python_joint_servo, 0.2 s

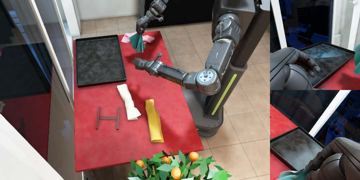R joints 85 25 -98 102 44 -49 68, 544 52 228, 8 20 -98, 86 48 17, 0, tips 10 30 106, 20 40 105, 8 43 107, -9 36 47, -18 35 43. L joints 41 77 -68 110 89 -9 30, 499 254 179, 13 -66 -74, -99 -1 -17, 30, tips 13 -18 104, 20 -61 105, 5 -61 105, -8 -34 55, -18 -33 50. Torso joints 761. Base. Camera 330 1171 1161, 13 -58 -81, -97 -23 1
right.servo_j([1.479, 0.440, -1.703, 1.776, 0.769, -0.855, 1.190])
right.gripper.move(0.000)
right.move_thumb(0.010, 0.030, 0.106)
right.move_index(0.020, 0.040, 0.105)
right.move_middle(0.008, 0.043, 0.107)
right.move_ring(-0.009, 0.036, 0.047)
right.move_little(-0.018, 0.035, 0.043)
left.servo_j([0.721, 1.350, -1.187, 1.913, 1.547, -0.157, 0.518])
left.gripper.move(0.030)
left.move_thumb(0.013, -0.018, 0.104)
left.move_index(0.020, -0.061, 0.105)
left.move_middle(0.005, -0.061, 0.105)
left.move_ring(-0.008, -0.034, 0.055)
left.move_little(-0.018, -0.033, 0.050)
torso.move(0.761)
base.move(0.000, 0.000, 0.000)

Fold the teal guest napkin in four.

right.servo_j([1.471, 0.436, -1.696, 1.776, 0.751, -0.875, 1.220])
right.move_thumb(0.014, 0.047, 0.100)
right.move_index(0.019, 0.037, 0.103)
right.move_middle(0.005, 0.034, 0.103)
right.move_little(-0.018, 0.034, 0.043)
left.servo_j([0.698, 1.361, -1.183, 1.931, 1.391, -0.127, 0.685])
left.move_thumb(0.012, -0.018, 0.104)
left.move_middle(0.005, -0.062, 0.105)
left.move_little(-0.017, -0.033, 0.049)
